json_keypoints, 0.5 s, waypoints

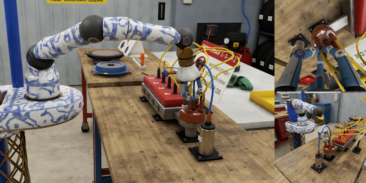R 641 -228 1010, 23 11 -97, 82 51 26, 9, tips 0 -13 147, 11 7 147, -10 6 146. Base. Camera 150 -1378 1437, 22 92 -31, 97 -22 2
{"arm": {"points": [613.2, -241.4, 1126.0, 629.4, -235.8, 1006.3, 653.0, -221.1, 1013.7], "thumb": [0.0, -12.6, 147.0], "index": [11.3, 6.8, 147.0], "middle": [-9.8, 5.7, 146.4]}, "base": [0.0, 0.0, 0.000]}

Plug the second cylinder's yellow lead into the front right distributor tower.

{"arm": {"points": [608.9, -243.0, 1116.8, 619.6, -240.9, 995.4, 654.3, -219.3, 1006.2], "thumb": [0.0, 13.5, 130.3], "index": [-18.9, -11.4, 122.7], "middle": [19.5, -11.1, 122.1]}}
